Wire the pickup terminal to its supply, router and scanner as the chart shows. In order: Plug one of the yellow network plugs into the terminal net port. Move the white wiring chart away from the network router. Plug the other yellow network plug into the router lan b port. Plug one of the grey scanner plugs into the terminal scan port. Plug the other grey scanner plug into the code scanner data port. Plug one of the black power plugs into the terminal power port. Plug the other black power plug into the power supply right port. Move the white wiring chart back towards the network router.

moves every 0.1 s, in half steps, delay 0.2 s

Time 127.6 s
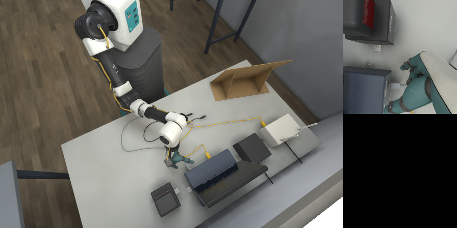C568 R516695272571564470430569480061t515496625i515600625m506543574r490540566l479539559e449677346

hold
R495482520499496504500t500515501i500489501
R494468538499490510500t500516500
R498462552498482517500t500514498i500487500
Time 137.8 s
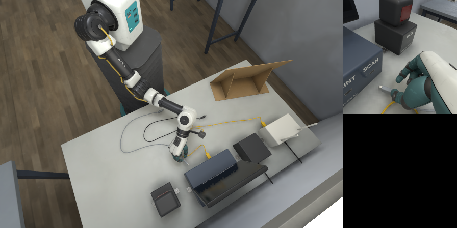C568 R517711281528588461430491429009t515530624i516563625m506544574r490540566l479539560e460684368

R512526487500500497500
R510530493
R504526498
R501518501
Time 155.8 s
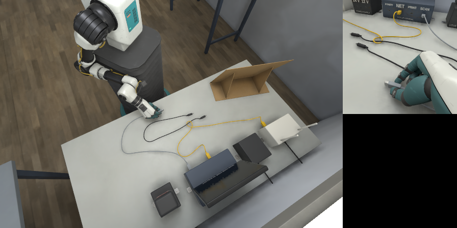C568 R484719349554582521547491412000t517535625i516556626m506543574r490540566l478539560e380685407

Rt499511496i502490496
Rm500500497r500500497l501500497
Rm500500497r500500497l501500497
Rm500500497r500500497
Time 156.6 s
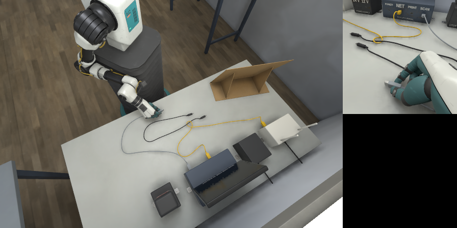C568 R484719349554582521547491412000t517536624i517555625m506544568r491540560l479539554e380685407

R516440485506504497500t500514495i502486495m500500497
R533434465518510492500t500509497i501491497r500501498
R546440445526518489500t500507498i501493498m500501498r500501499l500501499
R550454432532522489500m500501499r500502499
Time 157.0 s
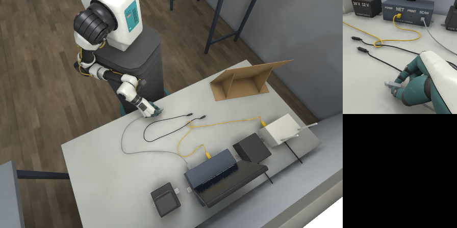C568 R484714349554581521547492412000t516537624i516555625m506544565r490541558l479540552e380685405

R546470430534524490500
R539478429535524492500t501508498i501492497
R533482429534524493500
R527486430534524493500
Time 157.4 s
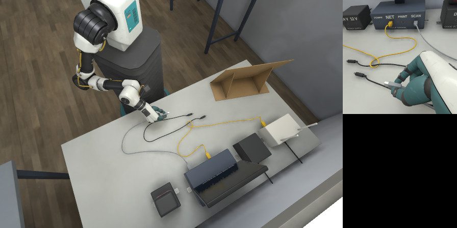C568 R494704336564571529533509406000t516536624i516556626m506545563r490542556l478541551e383686375

R522488430534526493500
R516490430535526494500
R512492432534524496500
R509494432534524496500
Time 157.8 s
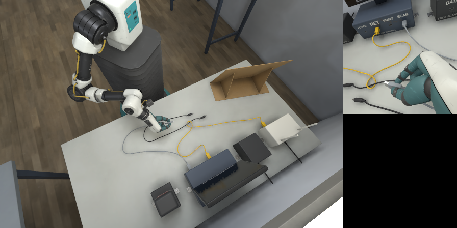C568 R498702324571562533521527406000t516536625i516556626m506545563r490543556l478541551e385681361

R503494432532526495500
R500496432532526495500
R496496434532526495500
R492498435534524496500
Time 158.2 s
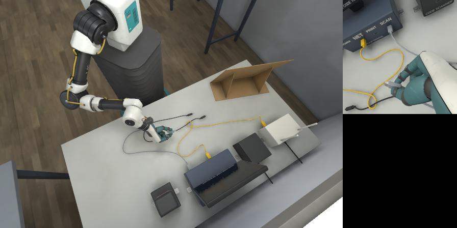C568 R500700309579551534505549413000t516536625i516556626m506545563r490543556l478541551e385669343

R488498437534526496500
R486498438532526495500
R484500441531526493500
R480502443531526493500
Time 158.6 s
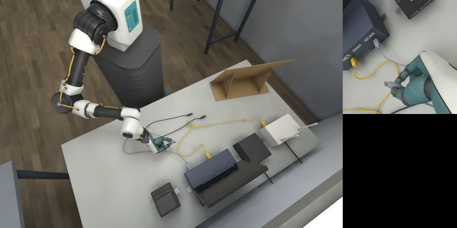C568 R499700296586541530494567426000t516536625i516556626m506545563r490543556l478541551e385660335

R475504444531528493500
R474506446531528493500
R471508449531528493500
R467510450531528490500t502508497
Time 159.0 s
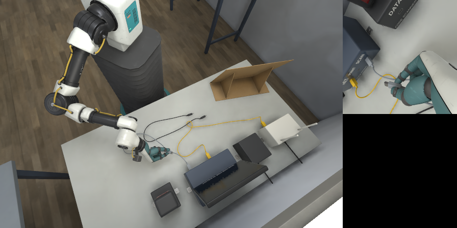C568 R495701284592531522486581444000t516536625i516556626m506545563r490543556l478541551e385653330

R466512455531528490500
R463518457529528489500
R463520460528528491500
R459524465528530491500
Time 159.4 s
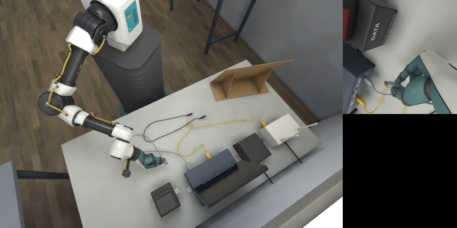C568 R489703274597522510483592465000t517536624i516556626m506545563r490543556l478541551e385648328

R462522470525528491500
R468520478521522492500
R477516484515516495500
R483510489510512495500
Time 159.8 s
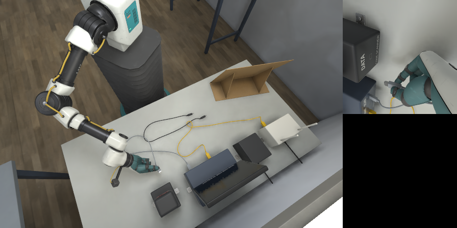C568 R482708267599515495484598484000t517536624i516555625m506545563r490543556l478541551e384646327

R491506495506508497500
R496500499
hold
hold
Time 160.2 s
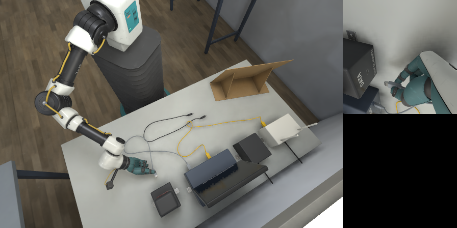C568 R479710264599513489486599491000t517536624i516555625m506545563r490543556l478541551e384646327

hold
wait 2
R499496504
hold
hold
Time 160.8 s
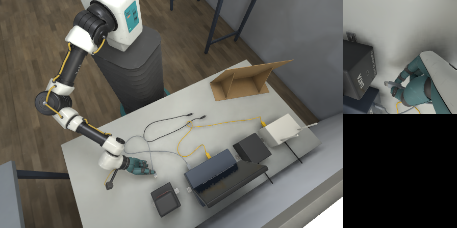C568 R479710264599513489486599492000t517536624i516555625m506545563r490543556l478541551e384646327

hold
R504504490505502494500
R509512478511502491500
R516514471511500488500
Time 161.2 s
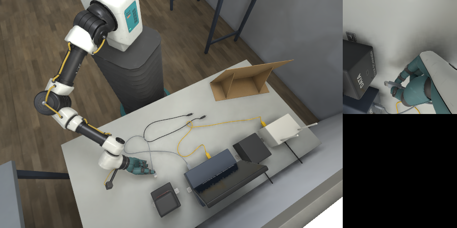C568 R479710264599513489486599492000t517536624i516555625m506545563r490543556l478541551e384646327

R519508471507500493500
R518502475504500496500
R512498481
hold
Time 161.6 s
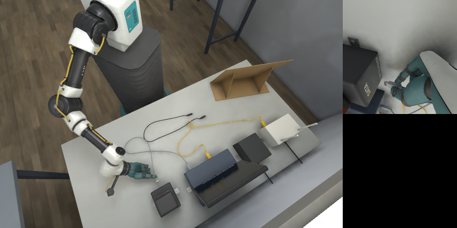C568 R482713258599507489493600499000t517536624i516555625m506545563r490543556l478541551e392656329

R501496499
hold
hold
R504496493499500501500
R507496487
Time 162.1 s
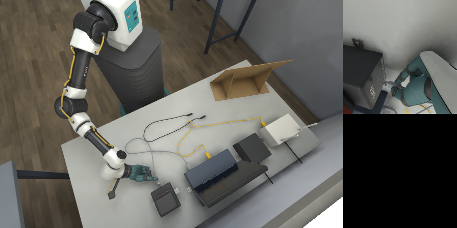C568 R483713256599507489493600499000t517536624i516555625m506545563r490543556l478541551e394658329

R511498485
R510498490
R507498493
R503494494
